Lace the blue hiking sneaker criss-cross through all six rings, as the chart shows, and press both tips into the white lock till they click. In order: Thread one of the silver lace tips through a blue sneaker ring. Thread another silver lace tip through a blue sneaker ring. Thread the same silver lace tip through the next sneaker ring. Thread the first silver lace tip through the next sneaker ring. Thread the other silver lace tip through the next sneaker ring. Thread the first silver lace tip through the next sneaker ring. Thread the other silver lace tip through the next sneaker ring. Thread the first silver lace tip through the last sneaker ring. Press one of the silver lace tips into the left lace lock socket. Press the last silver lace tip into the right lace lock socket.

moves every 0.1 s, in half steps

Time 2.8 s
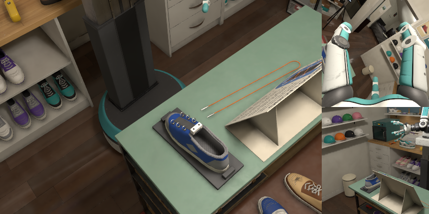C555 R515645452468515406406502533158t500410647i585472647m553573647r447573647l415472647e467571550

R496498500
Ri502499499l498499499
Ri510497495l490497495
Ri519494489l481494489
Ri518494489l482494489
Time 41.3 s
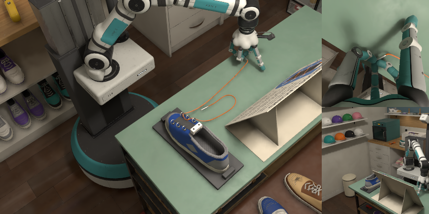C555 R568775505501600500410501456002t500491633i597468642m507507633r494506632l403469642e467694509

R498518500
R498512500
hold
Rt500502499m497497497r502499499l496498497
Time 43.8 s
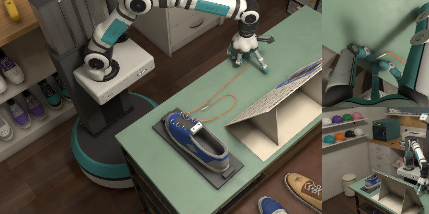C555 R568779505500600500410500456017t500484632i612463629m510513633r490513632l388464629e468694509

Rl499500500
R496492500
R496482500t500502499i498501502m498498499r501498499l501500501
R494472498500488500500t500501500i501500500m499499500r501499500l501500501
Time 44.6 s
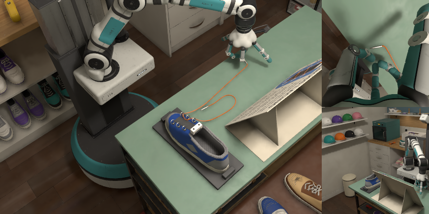C555 R564770501502600497442499419012t500486632i612464630m508511632r492511632l389464631e463691509

R472482471492406498500t500500501i501499499m501501501r500501501l498499498
R473484473492404498500i501499499
R473484473490404501500i503499497
R472482471488404503500i502500498
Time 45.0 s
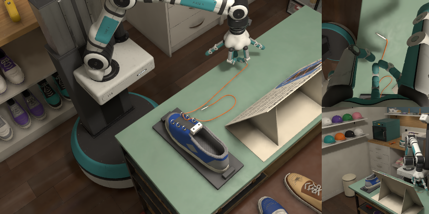C555 R559767495506600494502494400012t500486632i612463630m509511633r492512633l387463629e455687508

R472482471488402503500
R472484471488402505500
R472484471486404505500i503499497
R472484471486406505500
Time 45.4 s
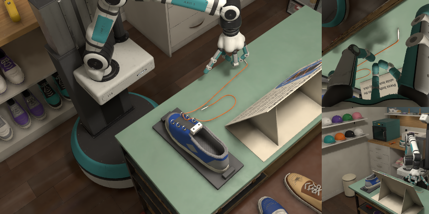C555 R553764488510599490576486436013t500486633i611464631m509512633r492512633l387463629e448683507

R472486471486406509500
R474490469486406509500i502499498
R474496467489408511500
R472500465489410513500
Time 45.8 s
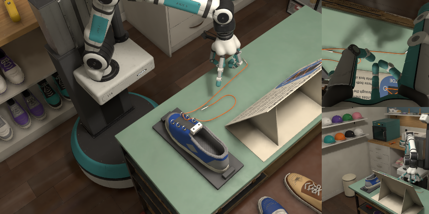C555 R548762482511599488599488494013t500486633i613463629m509512633r492512633l387463629e443681507

R474502465491410513500i500500499
R474504465491410513500
R474504465491410511500
R474504465491410511500i502499498
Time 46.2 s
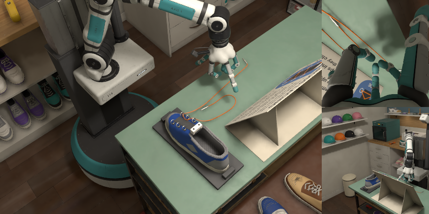C555 R543764474510599488580499560013t500486633i610464632m509512633r492512633l387463629e440680505

R474502465491410513500i502499498
R474502465491410513500
R474504465491410511500i504499497
R474502465493410510500
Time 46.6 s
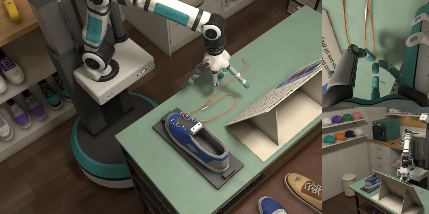C555 R537765465510599489514510598013t500486633i611464631m509512633r492512633l387463629e437680504

R474502465493410510500i502499498
R474504465491410511500
R478502471492424508500
R485500479494446506500
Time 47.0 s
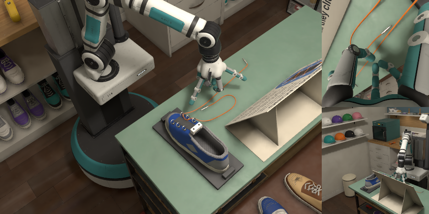C555 R533766458509599489455514588013t500486633i613463629m509512633r492512633l387463629e435679503

R489500489496468504500
hold
R496498498500498500500
hold
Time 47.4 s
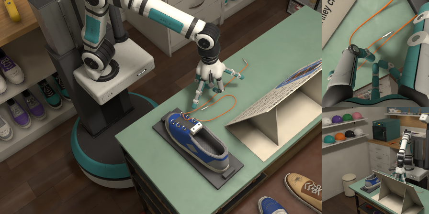C555 R532766457509599489446514583013t500486633i612463629m509512633r492512633l387463629e435679503

R498498500
hold
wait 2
R502506494502498502500
R505516486506496506500
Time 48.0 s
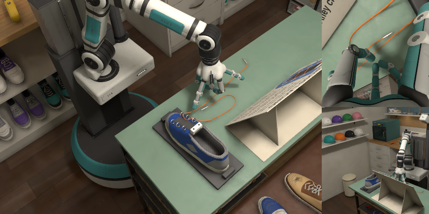C555 R532767456508599491445512583013t500486633i612463629m509512633r492512633l387463629e436680502

R511530477511492509500
R515540473513490511500
R511538479511494509500
R505530488506496506500
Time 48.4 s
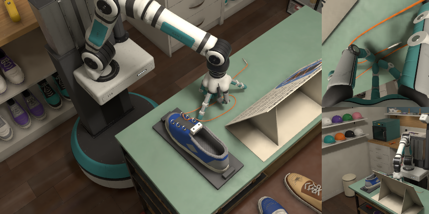C555 R535776452500600499440501580013t500486633i612463629m509512633r492512633l387463629e446684496

R500522494
R498516498
R496510500
R496506502
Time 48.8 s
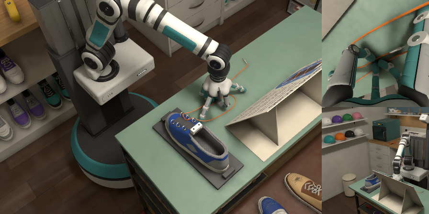C555 R535779451500600500440500580013t500486633i612463629m509512633r492512633l387463629e448685495

R498502500
R498500500
hold
Rt500502500m499499500r501498500
Rt500505500m497496500r502496500
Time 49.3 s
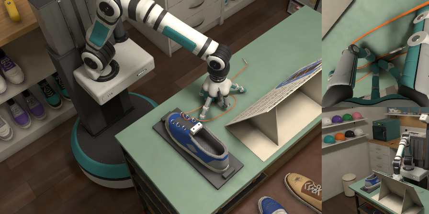C555 R535780451500600499440500580012t500486633i612463629m509512633r492511633l387463629e448685495

Rt500505500
R498498500t500505500m497496500r503496500
Rt500505500m497496500r503496500
Rt500505500m496496500r504495501
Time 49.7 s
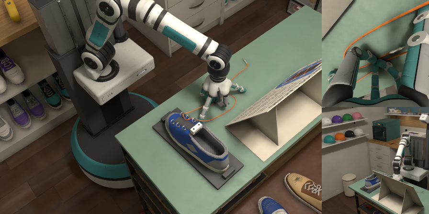C555 R535779451500600499440500580002t500493633i612463629m507507633r494507633l387463629e448685495

Rt500505500m495495501r505495501
Rt500505500m494495500r506495500
Rt500506499m493494498r506495498
Rt500503497m496498498r504498498
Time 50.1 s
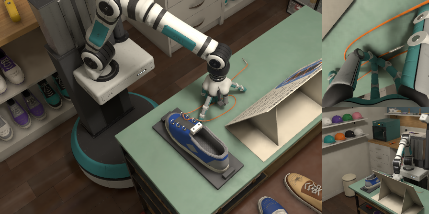C555 R535778451500600499440501580000t500494636i612463629m506505637r494505637l387463629e448685495

Rt500505494i499501501m494495496r505496496l502501502
Rt500507493i496502504m493494495r506494495l506502505
Ri494502506
Ri494502505l506502505
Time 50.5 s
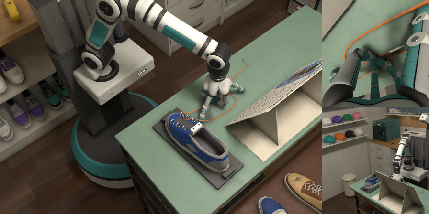C555 R535779451500600499440501580000t500494635i609464632m506505636r494504636l391464633e448685495

R500506500i494502505l506502505
R506506502i494502505l506502505
R514504505i494502504l506502504
R525502511i497501502l506502504
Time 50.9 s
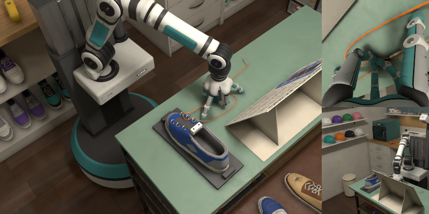C555 R536779452500600499440501580000t500494636i603466637m507504637r495504636l397466637e449685495

R533500514l505502504
R535500514i496501502l506502504
R533498512l504502502
R523498511i496501503l501500500
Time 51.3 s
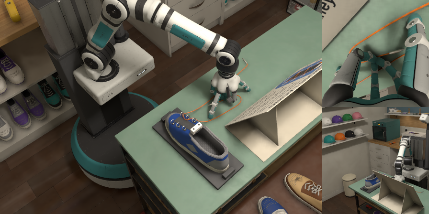C555 R544778454501600499440501580000t500494636i600468639m506504637r495504637l402468641e454688494

R514500509t500507494i497501502m494496495r506496495l499500499
Rt500502495i502499499m497500496r503499496l495498497
R500500502t500495496i507498495m501506496r497507499l492498495
Rt500490497m504509496r495510497
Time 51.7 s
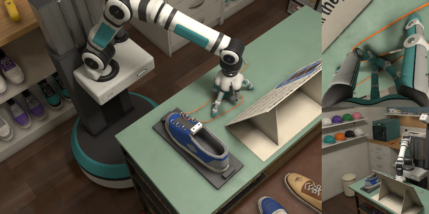C555 R547778456500600499440501580000t500493635i600468640m506504636r495504636l400467639e456689494

Rt500490499i509497493m504509498r494511500l489496491
Ri508497493m503506499r497506498l491497492
Rt500498500i507498494r499502499
R498498500
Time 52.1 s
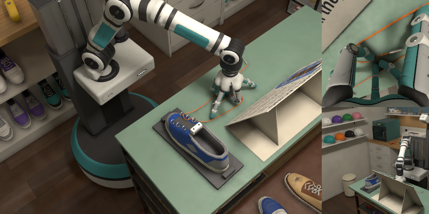C555 R547778456500600499440501580018t500483632i611464631m510514633r490514633l389464630e456689494

hold
hold
R496490500
R494484500500502500500
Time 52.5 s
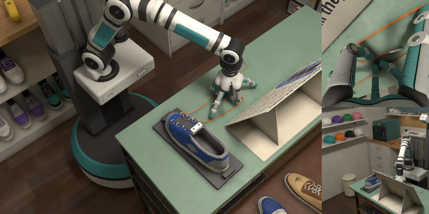C555 R546777456500600499440501580019t500483632i613464629m510514633r490514633l387463629e455689494

R484476503498508498500
R472472505494514494500
R460472510492518492500
R456476510491520490500
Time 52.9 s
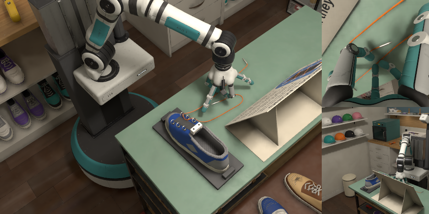C555 R540772457504600495449507586019t500483632i613464629m510514633r490514633l387463629e448684498

R464482508494518492500
R476488505496512496500
R488496503
hold
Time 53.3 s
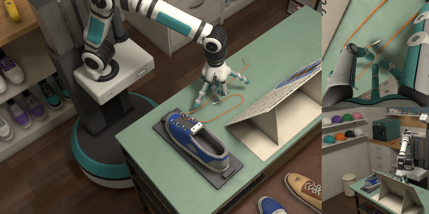C555 R536770458507599491456511589019t500483632i613464629m510514633r490514633l387463629e441681501

R498498500
hold
hold
R498504492504504502500
R499512482506506504500
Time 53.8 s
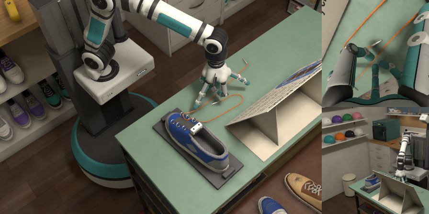C555 R536771457506600493457509590019t500483632i613464629m510514633r490514633l387463629e442682500

R502524470508510506500
R504530466510512507500
R503530474508508508500
R499522486504504504500
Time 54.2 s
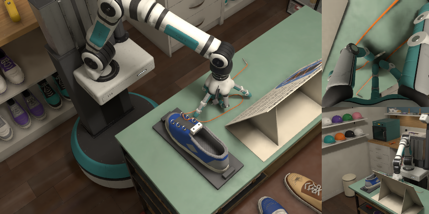C555 R537778451500600499463500593019t500483632i613464629m510514633r490514633l387463629e449685495

R498514496
R498508500
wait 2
Rt500501500m499499500r501498500
Rt500505500m497496500r503496500
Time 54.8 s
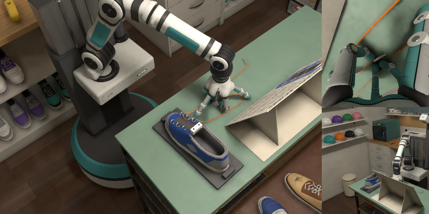C555 R537779451500600500464500593018t500483632i613464629m510514633r490514633l387463629e450686494

Rr503496500
Rt500505500m497496500r503496500
Rt500505500m497496500r503496500
Rt500505500m497496500r503496500
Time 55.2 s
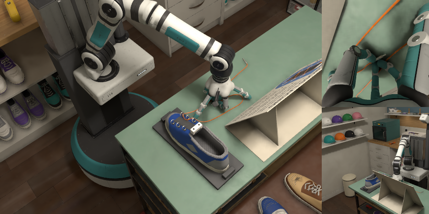C555 R538779451500600500464500593007t500489632i613464629m507509633r493509633l387463629e450686494

Rt500505500m497496500r504496500
Rt500499500m499499499r505495501
Rt500499499r505494500
Rt500503498i499500500m497497497r503497497l501500501
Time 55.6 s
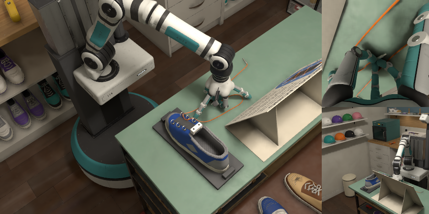C555 R538779451500600500464500593003t500491633i613464629m507508634r495506635l387463629e450686494

Rt500506497i496501503m495496496r503498495l505501504
Ri494502505l506502505
Ri494502505l506502505
R496500500i494502505m496496497r502498497l506502505
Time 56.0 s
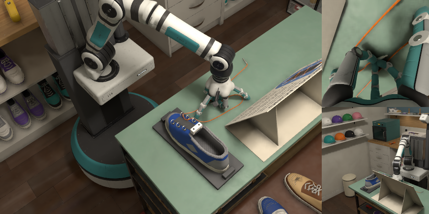C555 R538779451500600500464500593002t500492633i608465634m507508634r495505633l393465633e450686494

Ri494502505l506502504
Ri494502504r503498497l506502505
Ri494502504l506502504
Ri494502504l506502504
R498500500i494502504l506502504
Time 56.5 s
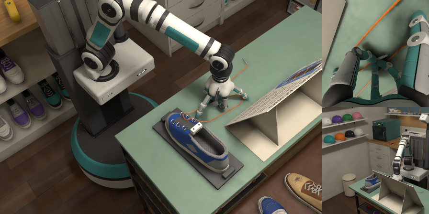C555 R537779450500600499464501593002t500492633i604467636m507508634r495506633l396466636e450686494

R498496500i494502504l506502504
R496490500
R496480502i493502504l506502504
R498472500i494502504l505502504
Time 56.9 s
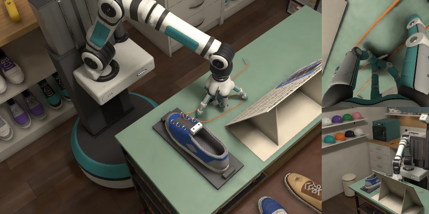C555 R537777451500600499464500593002t500492633i598468640m507508634r495506633l401468639e450686494

R498474500i495501503l505502503
R498480500
hold
hold
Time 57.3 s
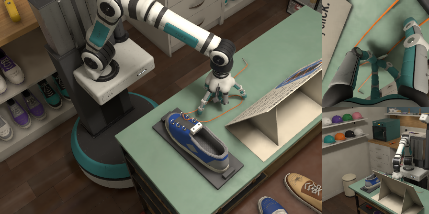C555 R537773451500600500464500593002t500492633i594469643m507508634r495506633l406470642e449685495

hold
R492486496494502498500
R486470491488504495500
R475450483477506489500
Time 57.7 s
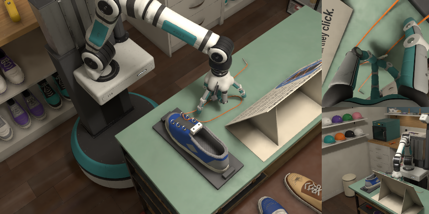C555 R536770450501600495465505594002t500492633i594469643m507508634r495506633l406470643e446684496

R467434474469508486500
R458432460469510486500
R455442448475512483500
R453450438479512481500
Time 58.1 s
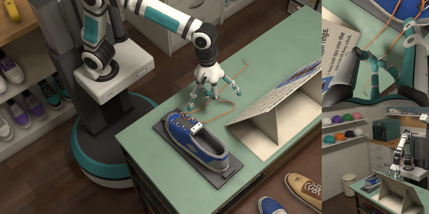C555 R528757440512596474475528592002t500492633i594469643m507508634r495506633l406470643e432679503

R449454435483512479500
R445460437485514477500
R443470441489516477500
R445484447493514476500
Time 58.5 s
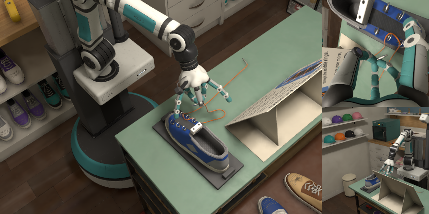C555 R517748426524589462491542590002t500492633i594469643m507508634r495506633l406470642e420677508

R448496455497514476500
R450500461499516476500
R452502464497518472500
R459508476492522468500
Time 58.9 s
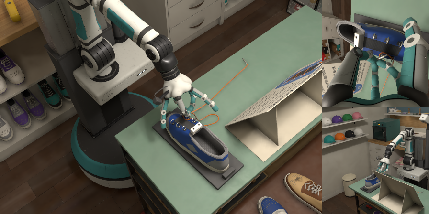C555 R507748417536582456510543590002t500492633i594469643m507508634r495506633l406470642e412676514

R467510490488526465500
R476512495488524469500
R482514497491518476500
R488512497495510486500
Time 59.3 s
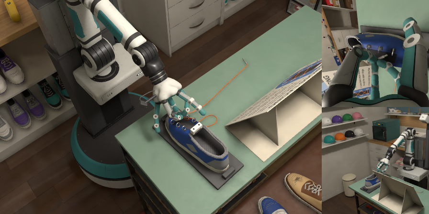C555 R502751415545569443535545582002t500492633i594469643m507508634r495506633l406470642e406677520

R492508496
R496504498
hold
hold
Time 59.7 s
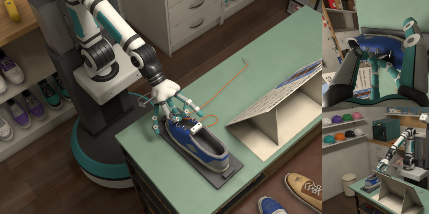C555 R501752414546567442537545581002t500492633i594469643m507508634r495506633l406470642e406677521

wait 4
R500500498
hold
hold
hold
R496500500
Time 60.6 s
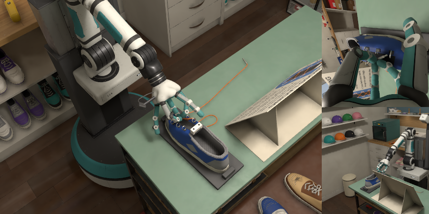C555 R501752414546568442537545581002t500492633i594469643m507508634r495506633l406470642e406677520

R492504500500498502500
R490508501500498506500
R488510503500498508500
R488510503500506506500
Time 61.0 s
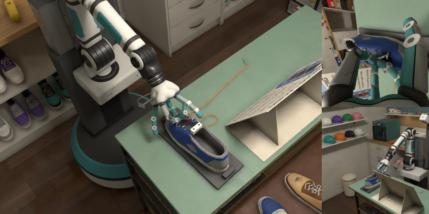C555 R500754414544569443534546582002t500492633i594469643m507508634r495506633l406470642e406677520

R488510501500512502500
R490508499504510502500
R492506498508506504500
R494504498508500506500t500503498i501500499r503498498l499499500
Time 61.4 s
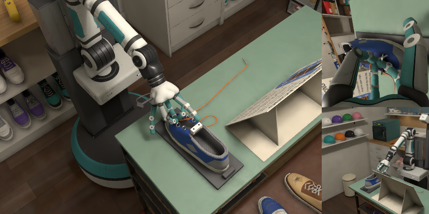C555 R498756415538572442539544581002t500492633i594469643m506509634r494506633l406470642e407677520

R496504500506496506500i503499499l498499499
R496502500504498504500t500504497r503498497
Ri501500500
Rr504498497l501500501
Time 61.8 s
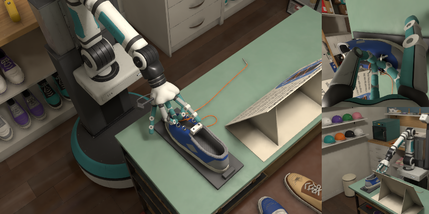C555 R497757415537575445536543583002t500492633i597468642m505509634r494505633l404469642e408677519

Ri500500499l502501501
Ri500500499
Ri499500500
Ri498501501
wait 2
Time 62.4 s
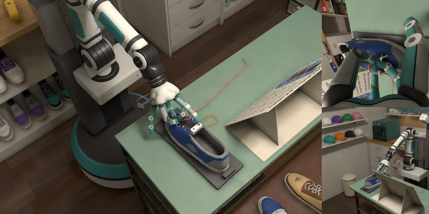C555 R497757415537575445536543583002t500492633i594470642m505509634r494505633l406470643e408677519

Rt500502498i504499498m499497497r502500498l495498497
Rt500497499i511496493m501500498r500503499l487496491
Rt500494500i513496491m503503499r498506500l485495490
Rt500494500i512496491r498506500l486495489
